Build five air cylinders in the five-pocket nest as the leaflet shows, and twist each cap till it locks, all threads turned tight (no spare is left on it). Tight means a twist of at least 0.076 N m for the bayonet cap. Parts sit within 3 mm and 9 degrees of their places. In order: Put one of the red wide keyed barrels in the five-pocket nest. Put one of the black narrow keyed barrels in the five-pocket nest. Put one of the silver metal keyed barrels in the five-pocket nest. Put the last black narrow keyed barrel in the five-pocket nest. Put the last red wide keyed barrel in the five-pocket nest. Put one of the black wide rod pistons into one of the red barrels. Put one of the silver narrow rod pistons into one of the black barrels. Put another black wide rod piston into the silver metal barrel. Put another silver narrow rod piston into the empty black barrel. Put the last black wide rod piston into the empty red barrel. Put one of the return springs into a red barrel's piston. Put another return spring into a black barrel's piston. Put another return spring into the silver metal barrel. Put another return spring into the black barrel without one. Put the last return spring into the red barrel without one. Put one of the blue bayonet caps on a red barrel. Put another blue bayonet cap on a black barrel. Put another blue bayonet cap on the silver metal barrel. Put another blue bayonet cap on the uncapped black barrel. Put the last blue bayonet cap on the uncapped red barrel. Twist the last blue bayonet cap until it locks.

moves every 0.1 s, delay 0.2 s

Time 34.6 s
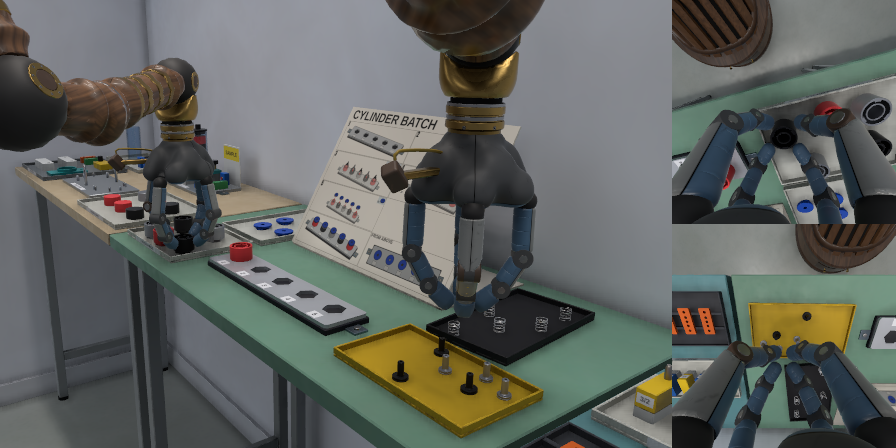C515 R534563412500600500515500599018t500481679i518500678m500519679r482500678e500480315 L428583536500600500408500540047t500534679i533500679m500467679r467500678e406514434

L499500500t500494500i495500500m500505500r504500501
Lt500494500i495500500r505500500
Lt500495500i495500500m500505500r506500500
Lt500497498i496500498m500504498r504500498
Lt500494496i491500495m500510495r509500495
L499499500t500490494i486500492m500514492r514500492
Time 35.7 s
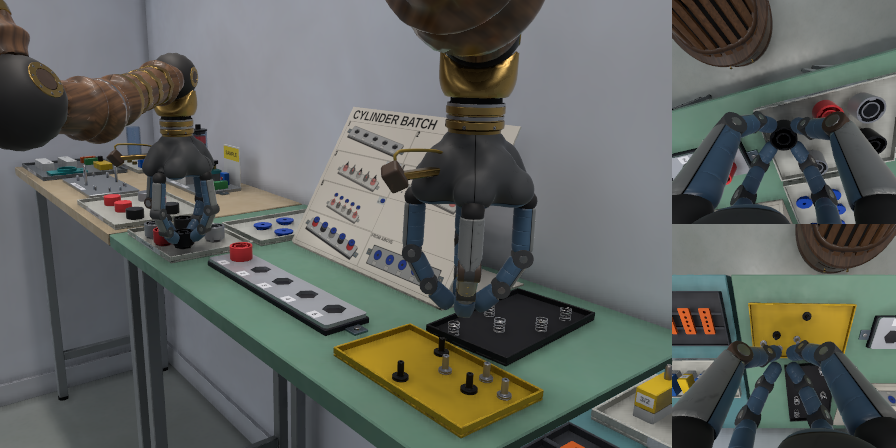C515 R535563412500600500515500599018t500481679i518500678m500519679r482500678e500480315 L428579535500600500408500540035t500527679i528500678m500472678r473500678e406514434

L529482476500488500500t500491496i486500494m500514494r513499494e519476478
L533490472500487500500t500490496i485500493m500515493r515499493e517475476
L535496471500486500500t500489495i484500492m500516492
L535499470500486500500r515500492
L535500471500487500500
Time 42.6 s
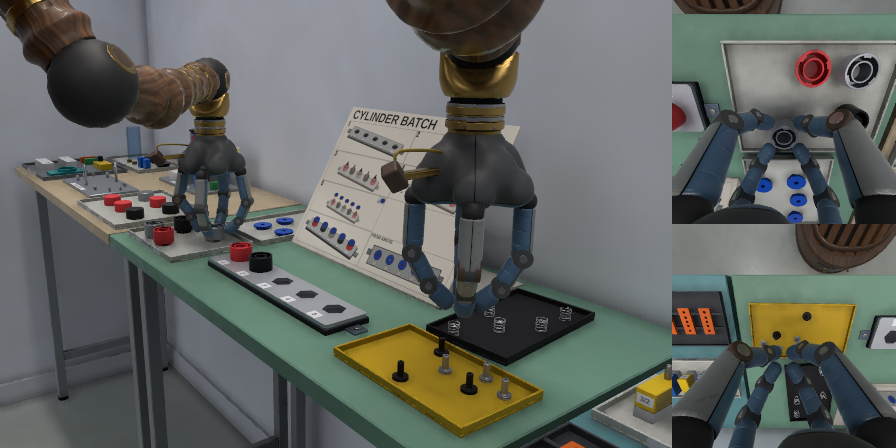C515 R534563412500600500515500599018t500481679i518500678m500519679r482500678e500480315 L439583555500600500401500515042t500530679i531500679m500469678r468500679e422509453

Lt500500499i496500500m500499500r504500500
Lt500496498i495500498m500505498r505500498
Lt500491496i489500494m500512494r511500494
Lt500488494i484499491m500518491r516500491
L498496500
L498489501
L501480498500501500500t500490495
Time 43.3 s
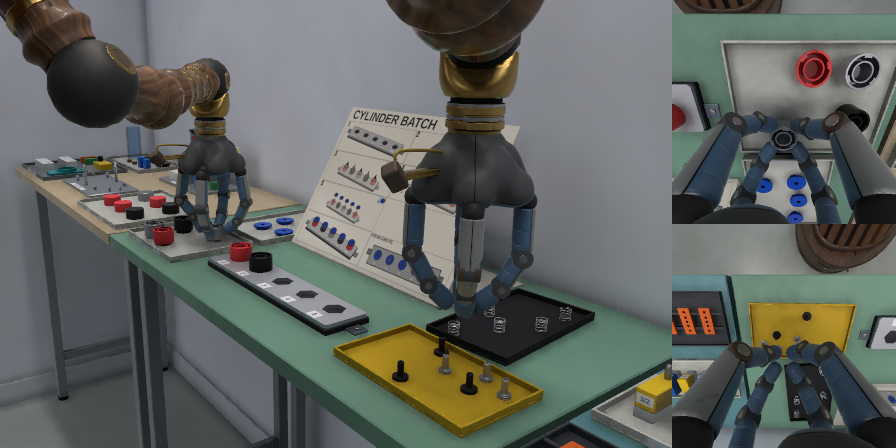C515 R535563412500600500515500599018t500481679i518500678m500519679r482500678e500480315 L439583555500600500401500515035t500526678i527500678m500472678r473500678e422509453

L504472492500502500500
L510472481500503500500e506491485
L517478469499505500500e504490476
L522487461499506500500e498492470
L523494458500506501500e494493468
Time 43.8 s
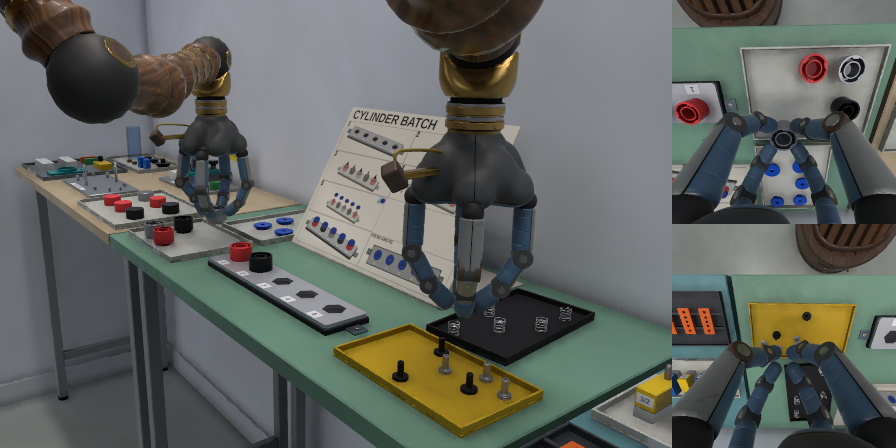C515 R534563412500600500515500599018t500481679i518500678m500519679r482500678e500480315 L441572551500600500402500518034t500526678i527500678m500472678r473500678e423507448

L523498458500505501500e493493469
L524500458499505500500e493492471
L524500458499506500500e492492473
L524500459499506500500e492492474
L524499458499506500500e492491475
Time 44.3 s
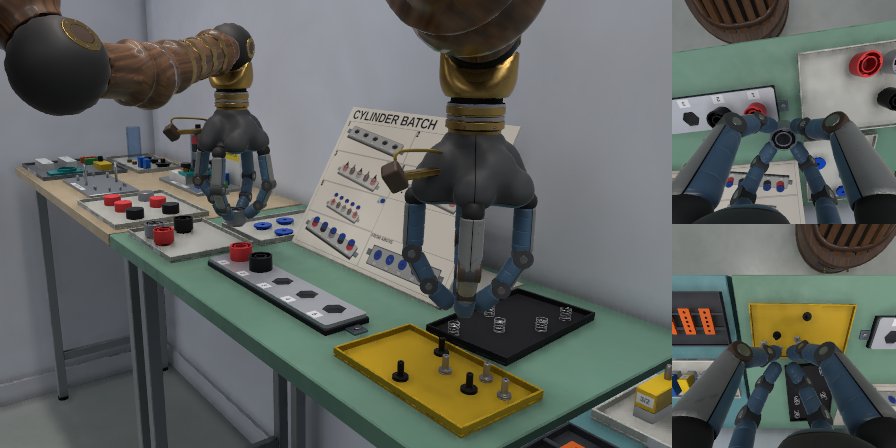C515 R534563412500600500515500599018t500481679i518500678m500519679r482500678e500480315 L455568528500600500404500528034t500526678i527500678m500472678r473500678e419503430

L524499457499506500500e492491476
L524500458500506500500e492491478
L524501458500505499500e492491480
L521504461499505499500e493493484
L517508469499506500500e494497490
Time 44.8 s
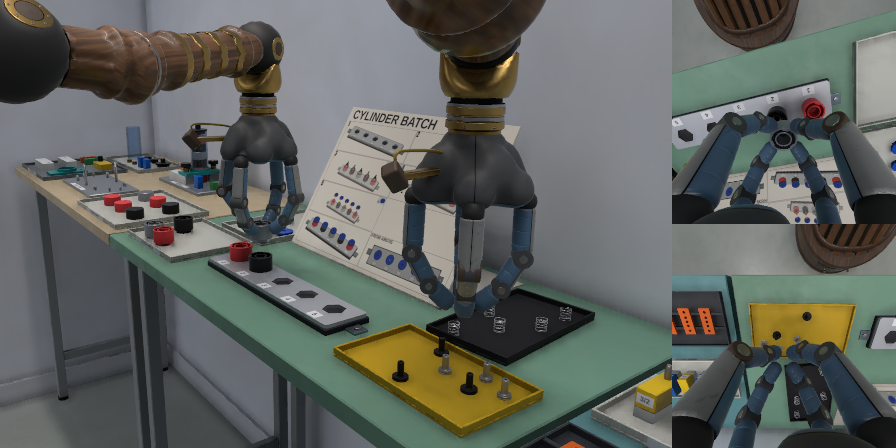C515 R534563412500600500515500599018t500481679i518500678m500519679r482500678e500480315 L469568504499600500408499539034t500526678i527500678m500472678r473500678e414498416

L512510479499505500500e496500495
L506511489500504499500e496502499
L501508496500503499500
hold
L498500500
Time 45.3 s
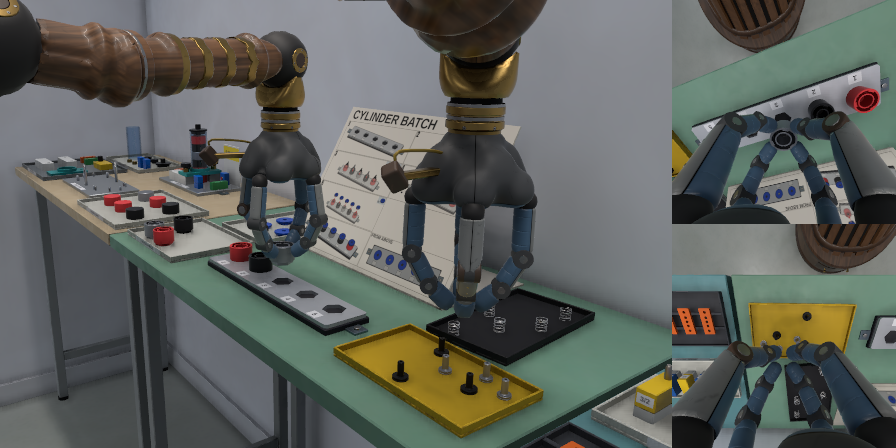C515 R535563412500600500515500599018t500481679i518500678m500519679r482500678e500480315 L478573489500600500412500548034t500526678i527500678m500472678r473500678e410497411

hold
hold
L498508500
L498516500500499500500
L498515500
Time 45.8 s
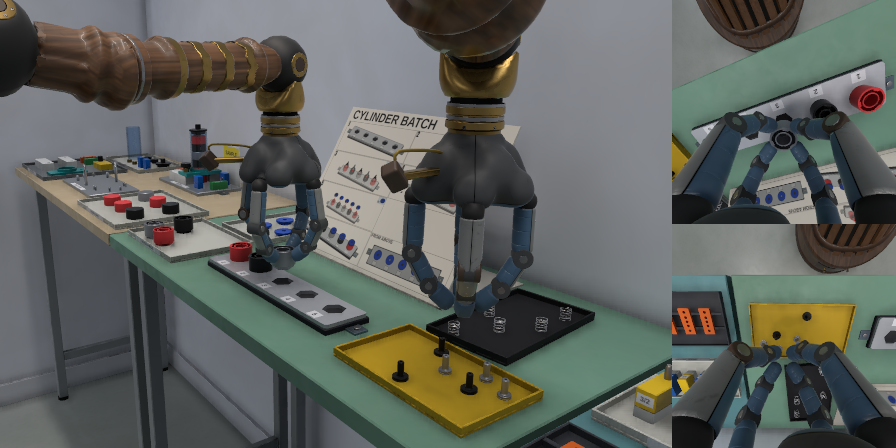C515 R535563412500600500515500599018t500481679i518500678m500519679r482500678e500480315 L478574489500600500413500549034t500526678i527500678m500472678r473500678e410498411

L499510500
L499506500
L499504500
hold
hold
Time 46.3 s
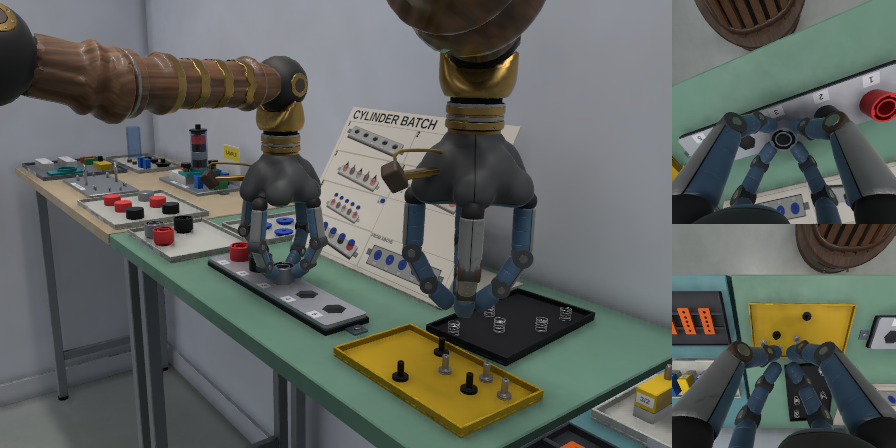C515 R534563412500600500515500599018t500481679i518500678m500519679r482500678e500480315 L478581489500600500412500548034t500526678i527500678m500472678r473500678e408500412

hold
Lt500495498i492500497m500508497r508500497
Lt500501500i499500500m500501500r501500500
Li501500500m500499500r499500500
Lt500501500i501500500m500498500r499500500
Lt500502499i502500499m500498499r498500499
Lt500502500i502500500m500498500
Lt500502500i502500500r498500500
Lt500502500
L498494500t500502501i502500501r498500501
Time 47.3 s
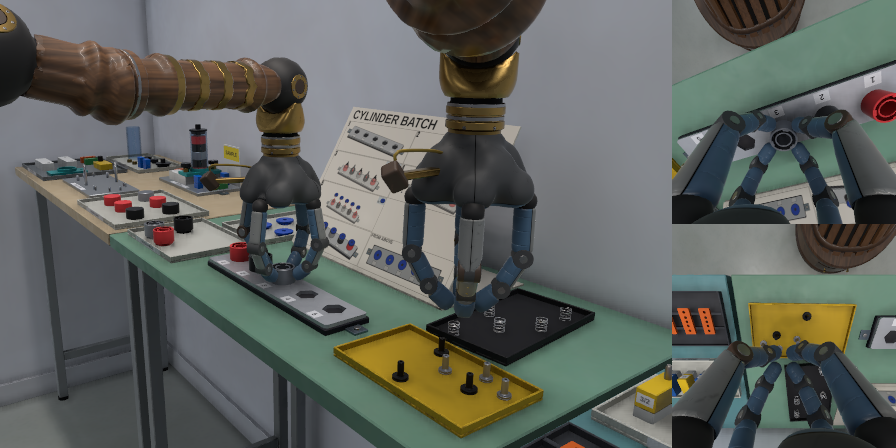C515 R535563412500600500515500599018t500481679i518500678m500519679r482500678e500480315 L478582489500600500412500548041t500529678i530500678m500469678r470500677e408500412

L498486500t500502501m500499501r498500501
L495481506500499500500t500502501i502500501e507493498
L487480517500497500500m500499500e509495501
L478483529500495500500m500499500r499500500e508500508
L472491538500493500500e508505514
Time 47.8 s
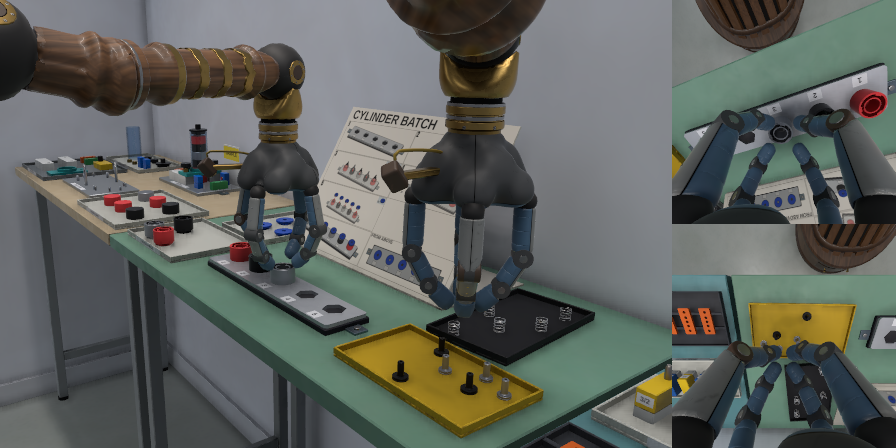C515 R535563412500600500515500599018t500481679i518500678m500519679r482500678e500480315 L477576491500600500412500547045t500532679i532500679m500468679r468500679e409499411

L469497543500491500500e510507519
L467499544500491500500e510508521
L467499544500492500500e510507523
L468500543500491500500
L468500543500491501500
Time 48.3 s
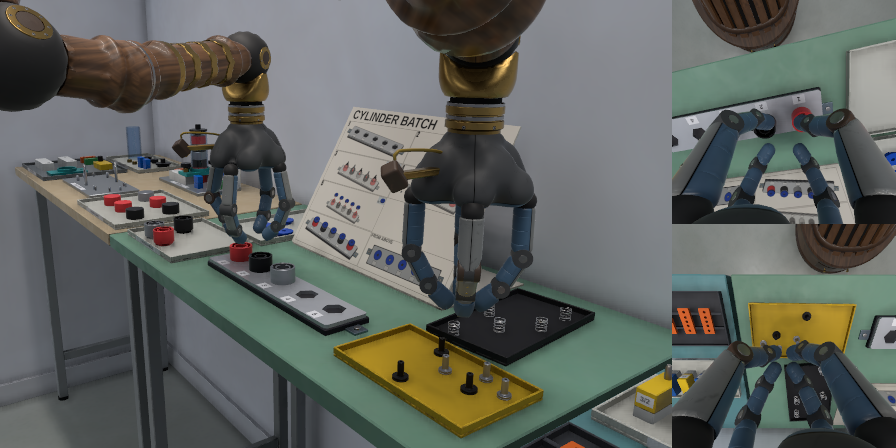C515 R534563413500600500515500599018t500481679i518500678m500519679r482500678e500480315 L461572513500600500406500533046t500533679i533500679m500467679r467500679e413501419

L468499544500492500500
L467499544500492500500e511507531
L467500543501491500500e511505532
L468500543501491500500e509507534
L468500543501492500500e508507537
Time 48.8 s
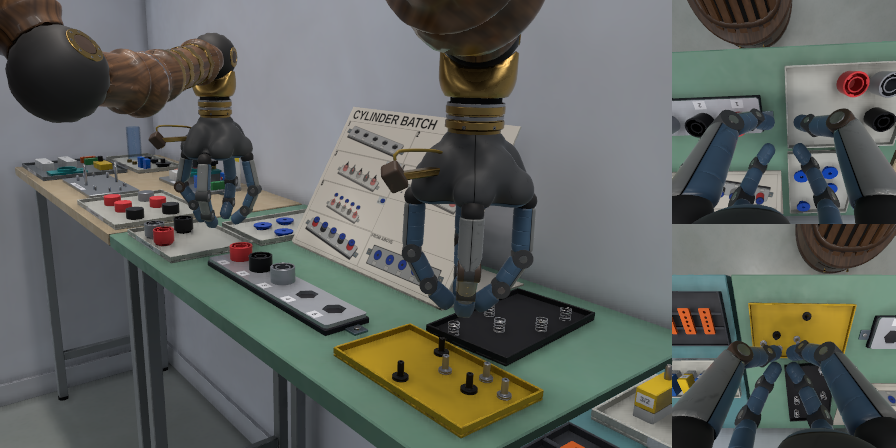C515 R534563412500600500515500599018t500481679i518500678m500519679r482500678e500480315 L443572537500600499402500517046t500533679i533500679m500467679r467500679e419506435

L468500543500492500500e507506538
L468500543501491500500e505505540
L470503540501491500500e504504537
L475506533501491500500e503502531
L481508524501492500500e501501522
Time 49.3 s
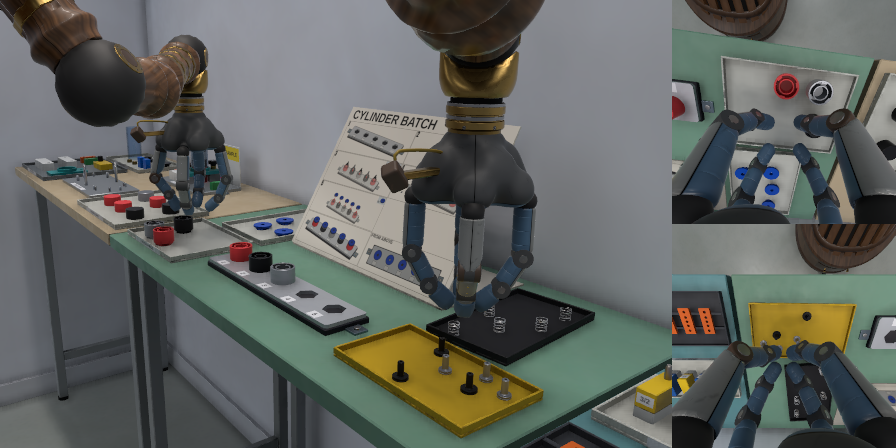C515 R535563412500600500515500599018t500481679i518500678m500519679r482500678e500480315 L426572561500600499400500501046t500533679i533500679m500467679r467500679e423509456

L489509513501494499500e500500511
L495508505501496499500e500500504
hold
hold
hold
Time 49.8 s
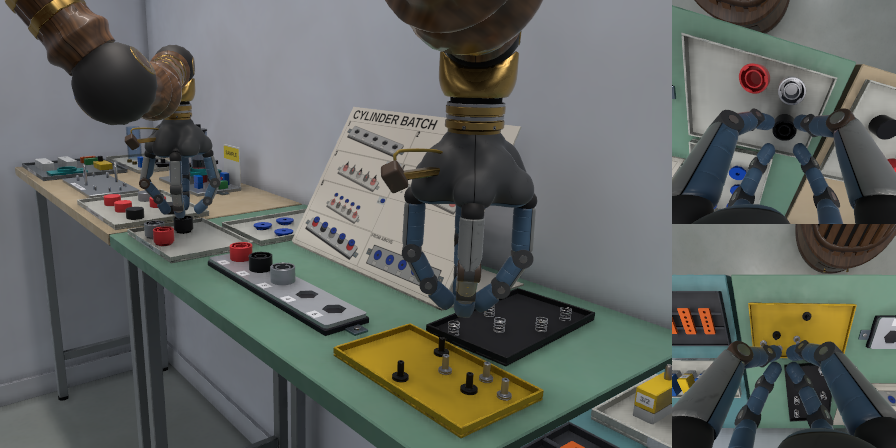C515 R534563412500600500515500599018t500481679i518500678m500519679r482500678e500480315 L419577570500600499401500489046t500533679i533500679m500467679r467500679e423510467

hold
L499508501
L499515501501500501500
L498513501
L499508500
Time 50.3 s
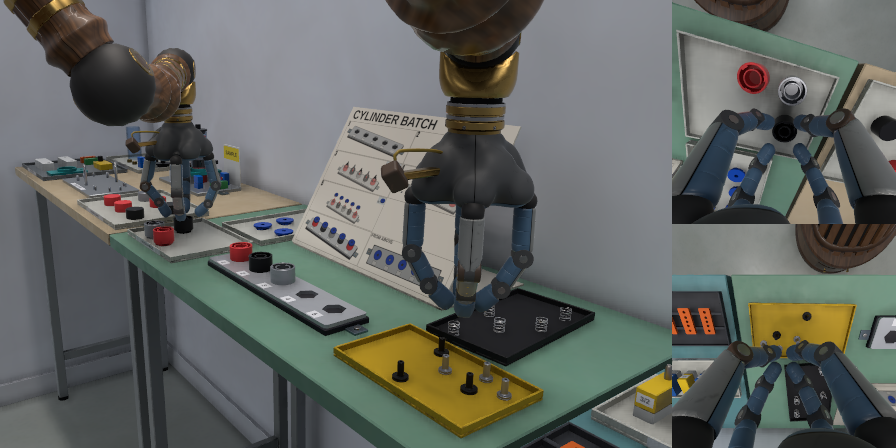C515 R535563412500600500515500599018t500481679i518500678m500519679r482500678e500480315 L420579570500600500401500489046t500533679i533500679m500467679r467500679e423510467

L499504500
hold
hold
L499500500t500497500i497500500m500502500r502500500
Lt500495500i495500500m500504500r504500500
Lt500495500i494500500m500505500r504500500
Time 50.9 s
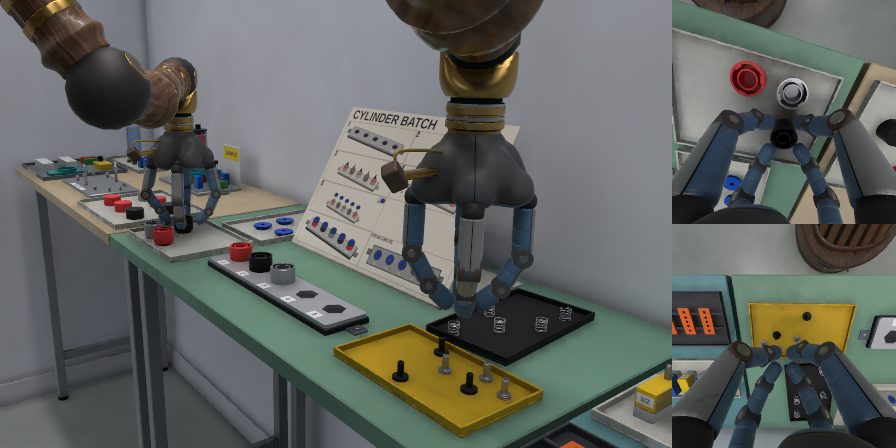C515 R535563412500600500515500599018t500481679i518500678m500519679r482500678e500480315 L420583571499600501401499489046t500533679i533500679m500467679r467500679e421511466

Lt500495500i495500500m500505500r505500500
Lm500505500r505500500
Lt500497498i495500497m500504498r504500498
Lt500493496i488500494m500511495r510500495
Lm500511494r510500494
L498499500t500492496i488499494m500511494r511500494
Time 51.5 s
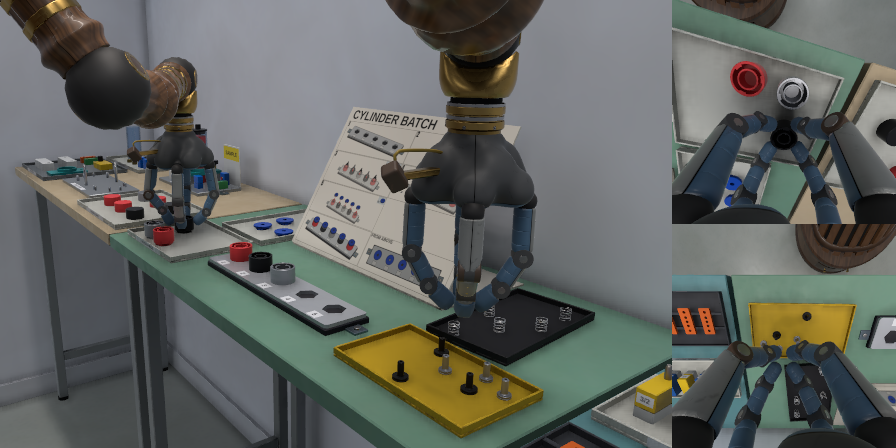C515 R534563412500600500515500599018t500481679i518500678m500519679r482500678e500480315 L420583571499600501401499489037t500527679i528501680m500471680r471500679e421511466

L498493500m500511494
L499485499r510500495
L504476494499502500500e508493497
L509470487499504500500e510492490
L517474475500506500500i487500494m500512494r512500495e506493478
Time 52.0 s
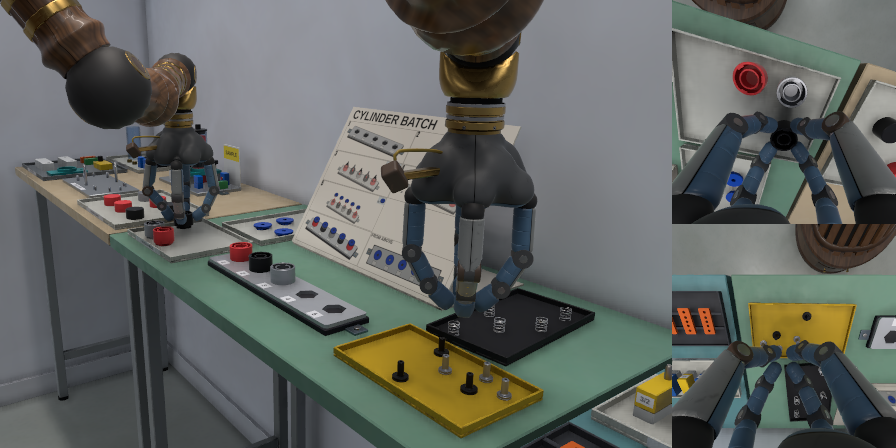C515 R534563412500600500515500599018t500481679i518500678m500519679r482500678e500480315 L420579570499600501401500489035t500526678i526500678m500472678r472500678e422511466

L524483464500507500500t500491496i486500493m500514494r513500494e501494467
L529491458500507500500t500490495i484500492m500516493r515500493e499493462
L529497457499507500500t500489495i483500492r516500493e497494462
L529500458499507500500e495494465
L530501458499507500500m501516492e494492466
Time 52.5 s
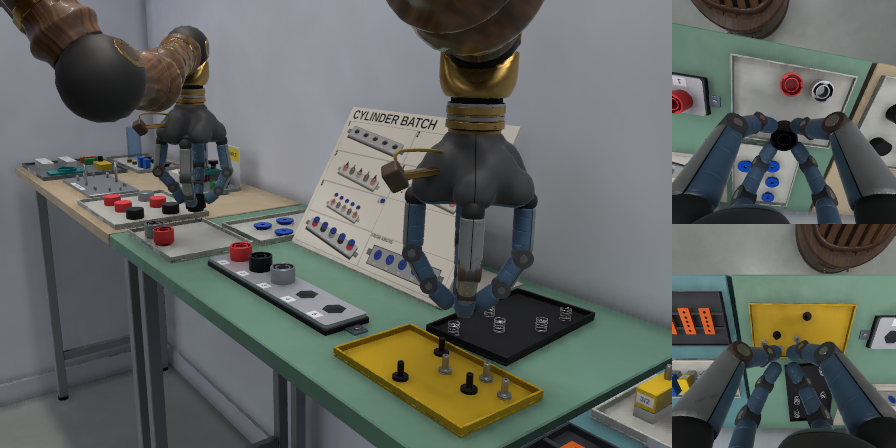C515 R535563412500600500515500599018t500481679i518500678m500519679r482500678e500480315 L431568555500600501400500500035t500526678i526500678m500472678r472500678e424507451

L530500457499507500500t500491496i486500493m501514494r513500494e493491467
L529500457499507500500t500493497i488500495m500511495r510500495e493491469
L529500457499507500500e493491471
L529499457499508500500e493491473
L530499458499508500500e493490475
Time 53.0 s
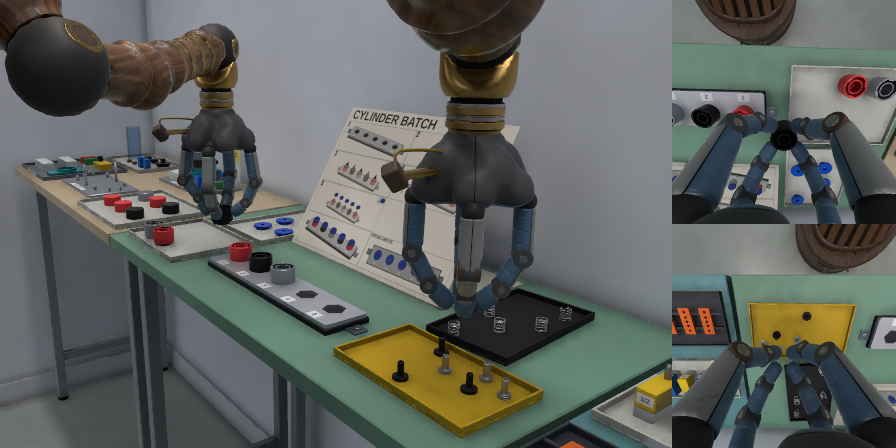C515 R535563412500600500515500599018t500481679i518500678m500519679r482500678e500480315 L448568531500600501401500513035t500526678i526501679m500472678r472500678e419503431

L530500458500507500500e493490476
L529500458500507500500e493490478
L529499457499507500500e494491480
L529499458499507500500e494491483
L529499458500507499500e495491484
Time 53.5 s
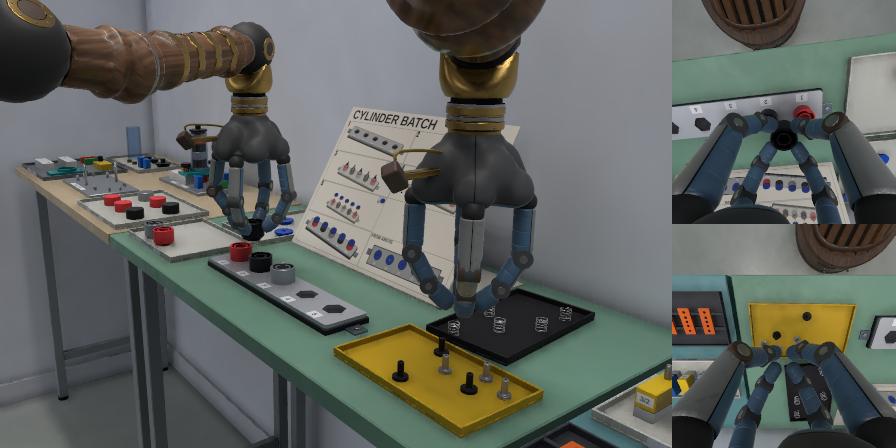C515 R535563412500600500515500599018t500481679i518500678m500519679r482500678e500480315 L465568507499600501404499527035t500527679i526501679m500472678r472500678e414498416

L530500457500507499500e496490485
L528502459499507499500e498492489
L524505465499508499500t500492496i487499494m501512495r511500495e499495493
L518509472500507500500t500491495i485499492m501514493r513500494e499498496
L511511483500506499500t500490495m500515493r514500494
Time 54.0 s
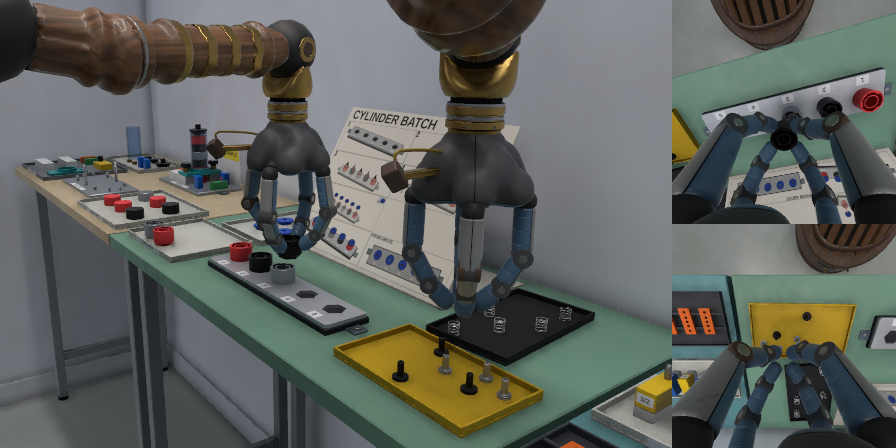C515 R535563412500600500515500599018t500481679i518500678m500519679r482500678e500480315 L483569484500600500408500540035t500527679i526501679m500472678r472500678e411493407

L505510492499504499500t500490495i484500492m500516492r515500493
L500506498499502499500t500489495i483500492r516500493
hold
hold
L498499500500500500500
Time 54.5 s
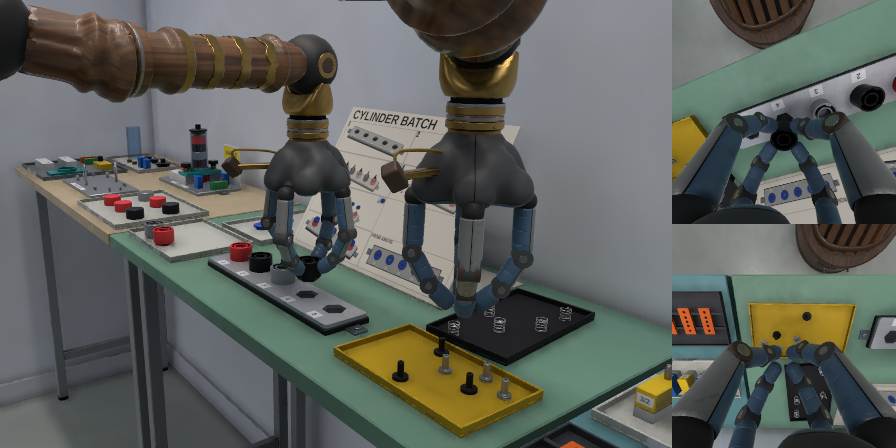C515 R535563412500600500515500599018t500481679i518500678m500519679r482500678e501480315 L489574475500600500413500549034t500526678i526500678m500472678r472500678e410494407

L499501500
L499508500501499500500
L498515501501497500500
L497515501
L498511500
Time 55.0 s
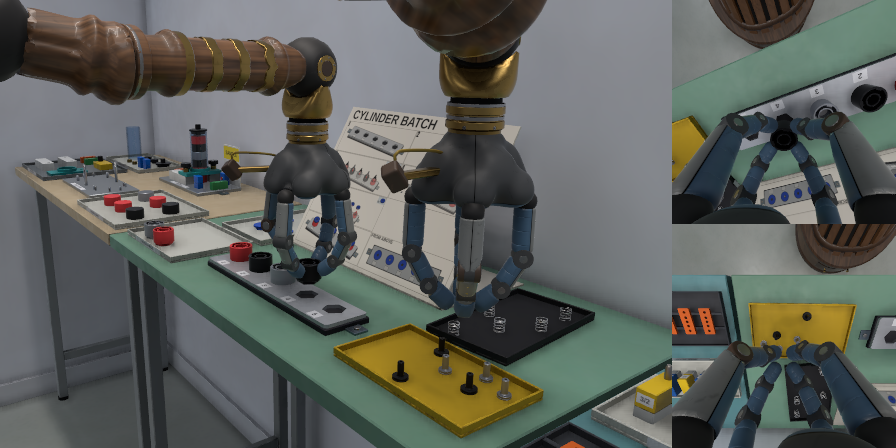C515 R535563412500600500515500599018t500481679i518500678m500519679r482500678e500480315 L489576475500600501413499548034t500526678i526500679m500472678r472500678e410495407

L499506500
L499503500
L499502500
hold
hold
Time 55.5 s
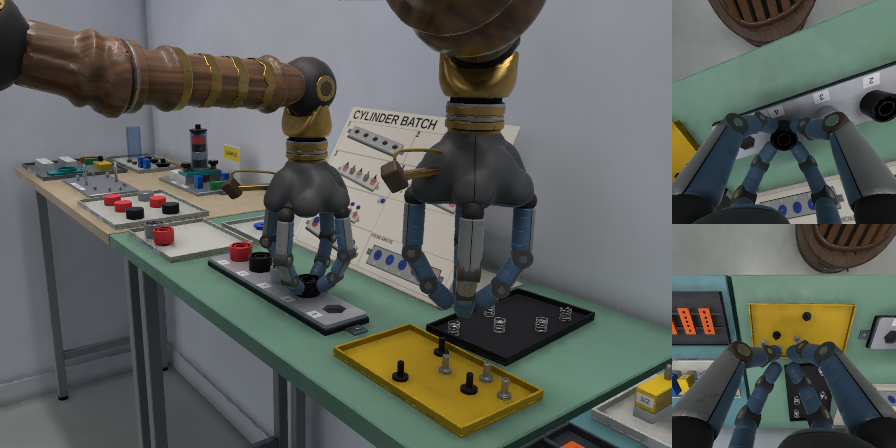C515 R534563412500600500515500599018t500481679i518500678m500519679r482500678e500480315 L489581475500600501412499547034t500526678i526501679m500472678r472500678e409497409

Lt500494497i491500496m500508496r508500496
Lt500501500i499500500m500501500r501500500
Li501500500m500499500r499500500
Lt500501500i501500500m500498500r499500500
Lt500502500i502500500m500498500r498500500
Lt500502500i502500500m500497500r497500500
L498499500t500503500i503500500r497500500
Li504500500m500499500r498500500
Lt500502500m500499500
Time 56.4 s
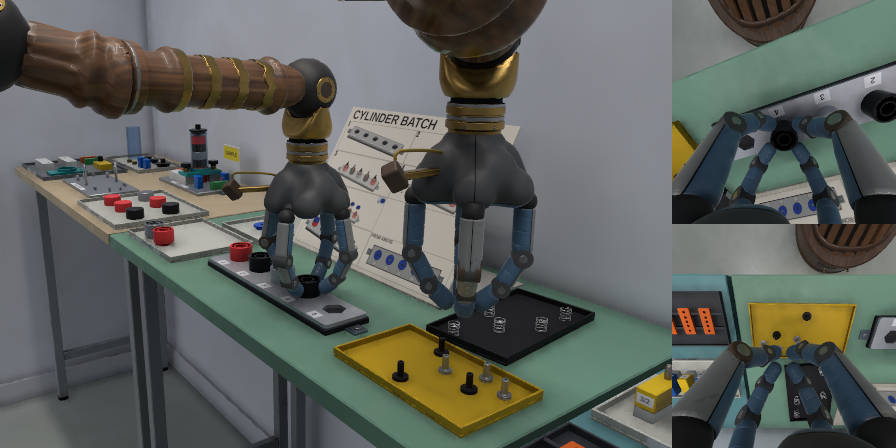C515 R535563412500600500515500599018t500481679i518500678m500519679r482500678e501480315 L489582475500600501412499547042t500530679i530501679m500469678r469500678e409497409

Li502499500
L499495500t500501500
L499486500t500501500e505493497
L493480506r499500500e504493496
L483479516e501498498
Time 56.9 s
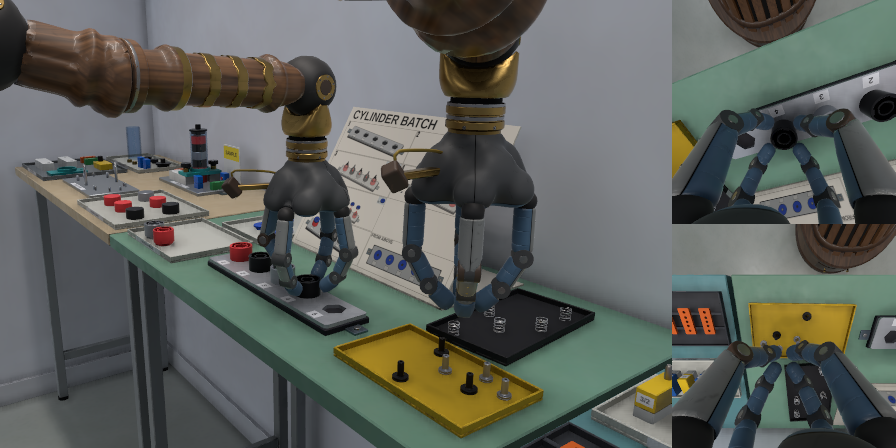C515 R535563412500600500515500599018t500481679i518500678m500519679r482500678e500480315 L489580475500600501412499547045t500533679i533500679m500468678r468500678e409497408

L473484526500499500500m500499500e498504502
L465491534500498500500e497508507
L460497539500498501500e496511511
L460499540500498501500e497512513
L460500540500498500500e498513515
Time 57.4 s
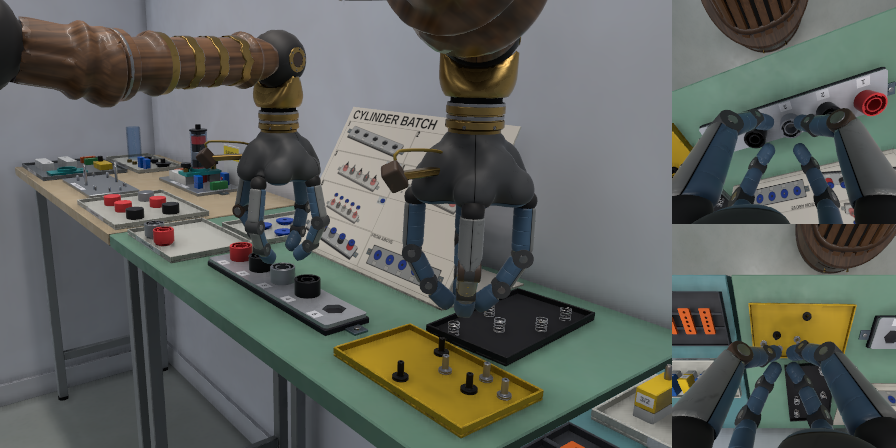C515 R534563412500600500515500599018t500481679i518500678m500519679r482500678e501480315 L476572488500600501411500545047t500533679i533500679m500467678r467500678e407497408

L460500539e499513516
L460500539500498501500
L460500539
L460500539500498500500
L459499539500498500500e502513523
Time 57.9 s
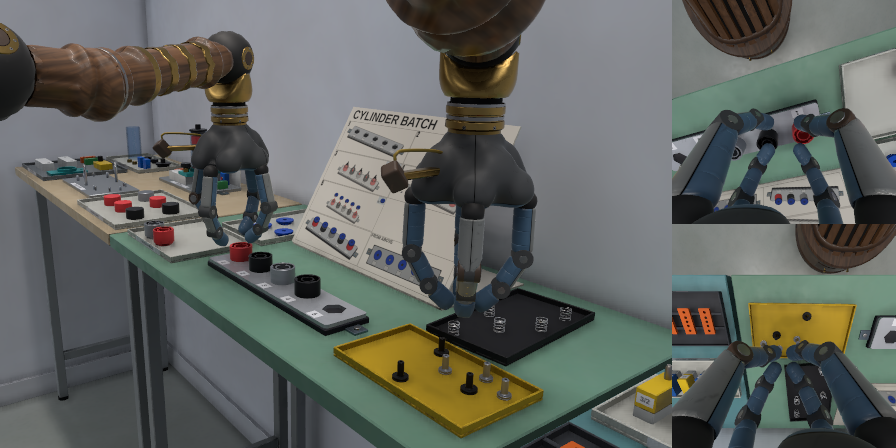C515 R534563412500600500515500599018t500481679i518500678m500519679r482500678e500480315 L454572509500600501409499542047t500533679i533500679m500467678r467500678e406504416

L460499539500498500500
L460500539500498500500
L460500539500498500500
L459501539
L463503536500498500500e498513531
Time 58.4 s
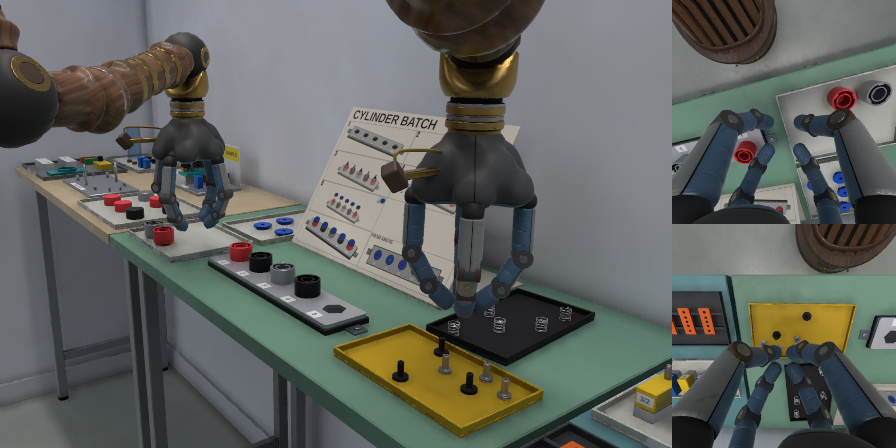C515 R535563412500600500515500599018t500481679i518500678m500519679r482500678e500480315 L432572531500600500408500539047t500533679i533500679m500467678r467500678e405512429

L469506530500498500500e498510526
L477508521e497507519
L486510512500499500500e497504510
L493508505
L497504501501499500500
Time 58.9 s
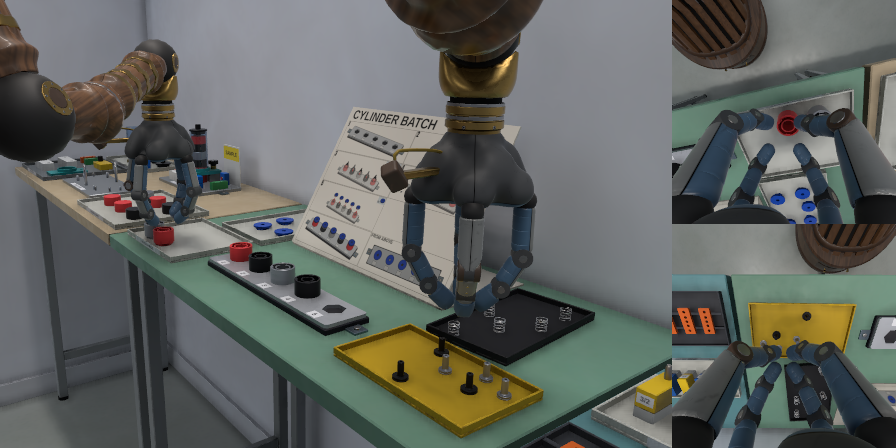C515 R534563413500600500515500599018t500481679i518500678m500519679r482500678e500480315 L416575547500600500407500536047t500533679i533500679m500467678r467501678e403519445

hold
hold
hold
L499507501
L499514501
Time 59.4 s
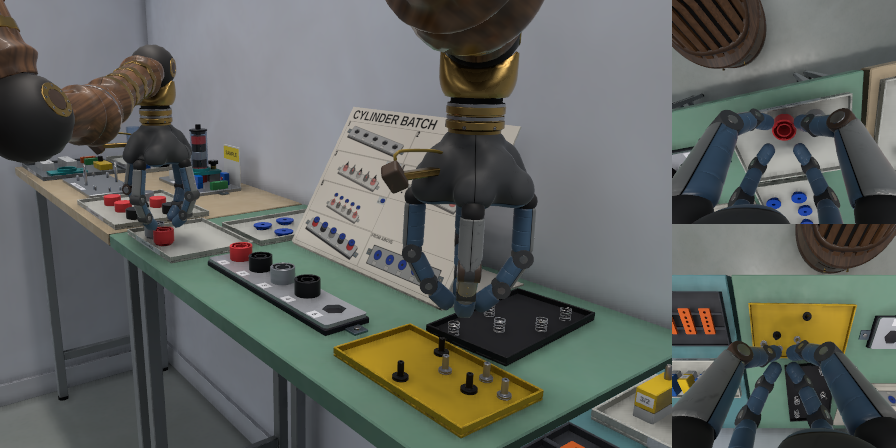C515 R535563412500600500515500599018t500481679i518500678m500519679r482500678e500480315 L415577548500600500406500535047t500533679i533500679m500467678r467500678e403520445

L499513500
L499509500
hold
hold
hold
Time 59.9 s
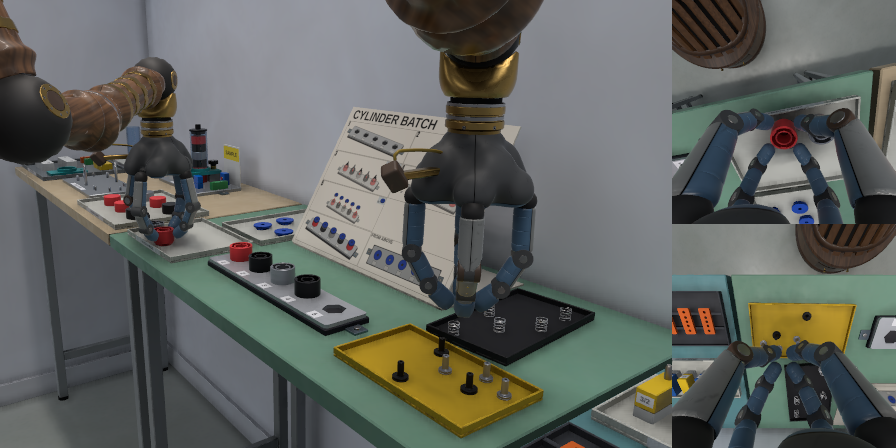C515 R534563412500600500515500599018t500481679i518500678m500519679r482500678e500480315 L415583548500600500406500535047t500533679i533500679m500467678r467500678e402520445

L499500500t500495500i494500500m500504500r504500500
hold
Lt500495500m500504500r504500500
Lt500496500i496500499m500504500r504500500
Lm500504500r504500500
Lt500498499i496500498m500502499r502500499
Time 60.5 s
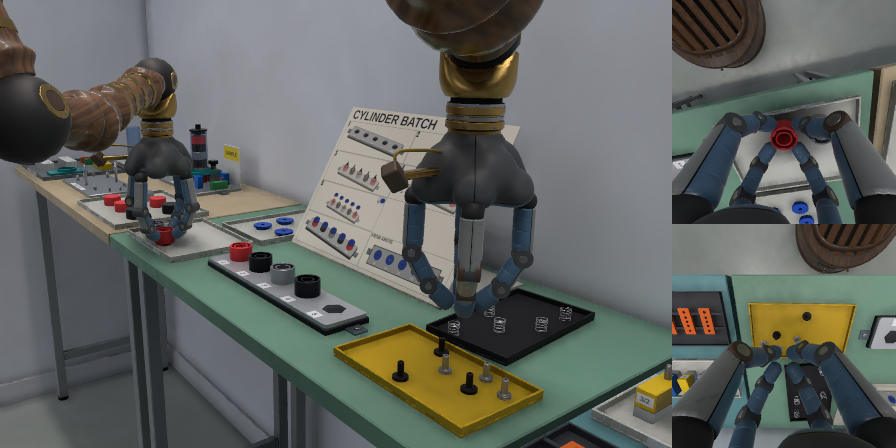C515 R534563412500600500515500599018t500481679i518500678m500519679r482500678e500480315 L415583548500600500406500535038t500528679i528500679m500470679r470500679e402520445

Lt500494497i490500496m500509496r509500496
Lt500489494i483500492m500515492r515500492
L499496500t500488494i482500491m500517491r517500491
L498490500m500516492
L501481498499499500500
L507471492499497500500r516499492
